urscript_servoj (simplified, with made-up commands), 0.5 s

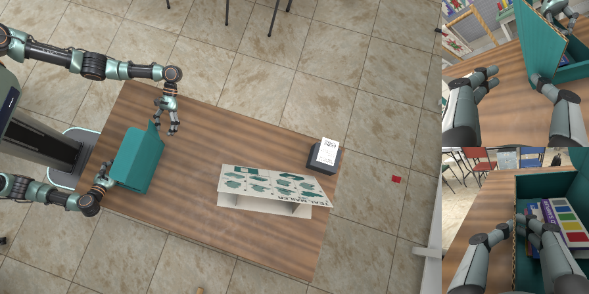R joints 5 -2 95 61 -93 11, 455 -20 60, 3 88 -47, 100 -5 -2, 0, tips 0 -7 144, 12 6 146, -12 6 146. L joints 47 12 44 71 -98 -28, 639 147 145, 2 -89 -45, -90 19 -40, 54, tips 0 35 146, 12 -36 147, -12 -36 147. Torso joints 710. Base. Camera 967 -157 1327, -6 24 -97, 97 24 -1
right: servoj([0.0931, -0.0312, 1.6554, 1.0561, -1.6205, 0.1920])
right: rq_move(255)
right: set_thumb([0.000, -0.007, 0.144])
right: set_index([0.012, 0.006, 0.146])
right: set_middle([-0.012, 0.006, 0.146])
left: servoj([0.8247, 0.2085, 0.7752, 1.2422, -1.7024, -0.4945])
left: rq_move(146)
left: set_thumb([0.000, 0.035, 0.146])
left: set_index([0.012, -0.036, 0.147])
left: set_middle([-0.012, -0.036, 0.147])
set_torso([0.710])
set_base([0.000, 0.000, 0.0000])

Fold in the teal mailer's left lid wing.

right: servoj([0.0959, -0.0336, 1.6327, 1.0432, -1.6172, 0.1822])
right: set_thumb([0.000, 0.022, 0.125])
right: set_index([0.012, -0.018, 0.132])
right: set_middle([-0.012, -0.017, 0.133])
left: servoj([0.6974, 0.1727, 0.9091, 1.3322, -1.6870, -0.1145])
left: rq_move(165)
left: set_thumb([0.000, 0.028, 0.144])
left: set_index([0.012, -0.030, 0.146])
left: set_middle([-0.012, -0.030, 0.146])
set_base([0.000, 0.000, 0.0002])
